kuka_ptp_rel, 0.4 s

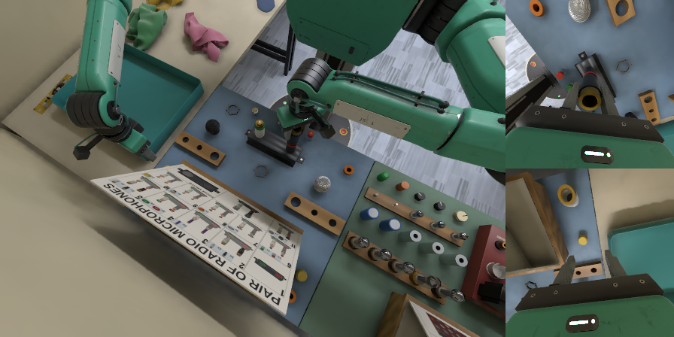R joints 104 36 -112 71 -76 80 -148, 725 -295 149, 1 -1 -100, 0 -100 1, 58. L joints 103 28 -99 120 98 -82 143, 446 54 157, 0 0 -100, 79 -61 0, 38. Torso joints 582. Base. Camera 766 138 745, -26 -21 -94, -53 84 -4

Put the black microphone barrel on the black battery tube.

R: PTP_REL {A1 -0.03, A2 -0.03, A3 0.00, A4 -0.07, A5 0.01, A6 0.00, A7 -0.03}
L: PTP_REL {A1 -0.63, A2 -0.04, A3 -0.46, A4 0.05, A5 -0.85, A6 0.40, A7 0.13}
L: GRIP(28.1)
